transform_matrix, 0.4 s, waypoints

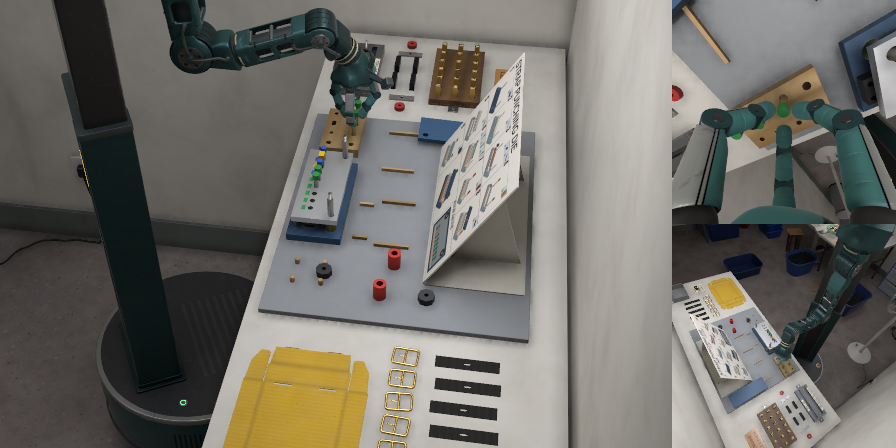R 406 -108 89, 0 0 -100, -100 -1 0, 22, tips 0 -20 152, 16 9 152, -16 9 152. Base. Camera -193 -1729 1358, 24 70 -68, 94 -34 -2
matrix: 0.013 -1.000 -0.002 0.406 -1.000 -0.013 -0.002 -0.108 0.002 0.002 -1.000 0.089; gripper: 0.022; thumb: 0.000 -0.020 0.152; index: 0.016 0.009 0.152; middle: -0.016 0.009 0.152
base: 0.000 0.000 0.000

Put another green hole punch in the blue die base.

matrix: 0.014 -1.000 0.009 0.406 -1.000 -0.014 0.002 -0.108 -0.002 -0.009 -1.000 0.072; middle: -0.017 0.009 0.152
base: 0.000 0.000 -0.001
